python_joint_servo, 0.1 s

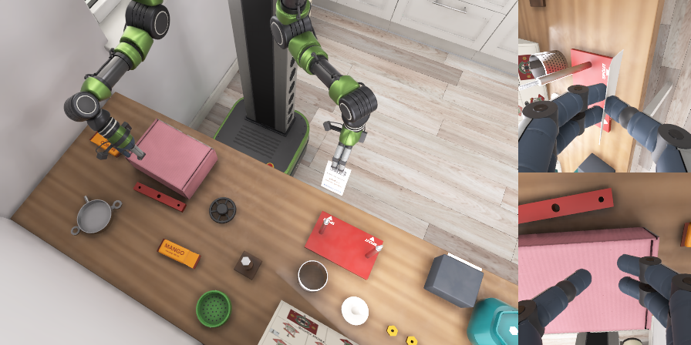R joints -3 18 79 40 -92 98, 578 -124 975, 0 0 -100, -3 -100 0, 24, tips 0 -21 145, 12 20 146, -12 20 146. L joints 55 -13 114 -6 -99 -58, 328 484 979, 60 6 -80, -80 8 -59, 0, tips 0 7 144, 12 -5 146, -12 -6 146. Torso joints 799. Base. Camera 799 508 1965, -32 -22 -92, -46 88 -5
right.servo_j([-0.057, 0.309, 1.381, 0.693, -1.605, 1.715])
right.gripper.move(0.024)
right.move_thumb(0.000, -0.021, 0.145)
right.move_index(0.012, 0.020, 0.146)
right.move_middle(-0.012, 0.020, 0.146)
left.servo_j([0.968, -0.218, 1.993, -0.101, -1.727, -1.009])
left.gripper.move(0.000)
left.move_thumb(0.000, 0.007, 0.144)
left.move_index(0.012, -0.005, 0.146)
left.move_middle(-0.012, -0.006, 0.146)
torso.move(0.799)
base.move(0.000, 0.000, 0.000)

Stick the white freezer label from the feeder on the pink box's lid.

right.servo_j([-0.050, 0.310, 1.379, 0.696, -1.608, 1.709])
right.move_index(0.012, 0.020, 0.147)
right.move_middle(-0.012, 0.020, 0.147)
left.servo_j([0.962, -0.225, 2.003, -0.103, -1.729, -1.003])
left.move_thumb(0.000, 0.000, 0.141)
left.move_index(0.012, 0.003, 0.143)
left.move_middle(-0.012, 0.000, 0.143)
base.move(0.000, 0.001, 0.000)
